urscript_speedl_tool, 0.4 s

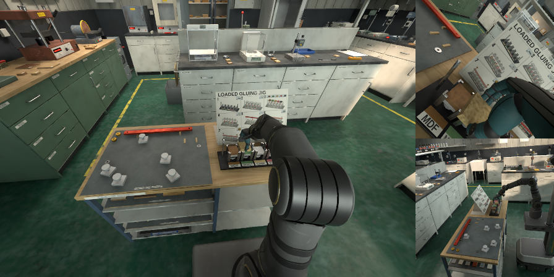R 170 495 512, -1 100 0, -12 0 99, 45, tips 13 11 104, 18 68 105, 3 68 105. Base. Camera 632, 0 67 75, 100 0 0

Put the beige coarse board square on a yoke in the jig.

speedl(in_tool([-0.174, 0.060, 0.061, -0.02, 0.00, 0.03]), a=5)
rq_move(159)
set_thumb([0.000, 0.000, 0.000])
set_index([0.000, 0.000, 0.000])
set_middle([0.000, 0.000, 0.000])
set_base([0.000, 0.000, 0.000])
